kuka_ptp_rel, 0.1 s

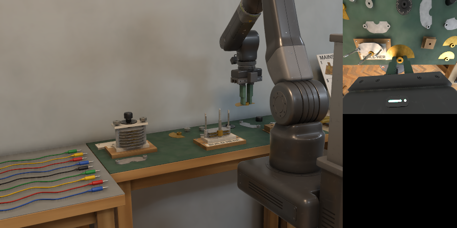R joints 6 31 97 0 52 -11, 484 -113 143, 0 0 -100, 9 -100 0, 18. Torso joints 513. Base. Camera -826 749 494, 89 -38 -25, -40 -92 -3

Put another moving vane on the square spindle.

PTP_REL {A1 -2.97, A2 -1.17, A3 0.96, A4 -0.07, A5 0.13, A6 3.52}
GRIP(0.0)
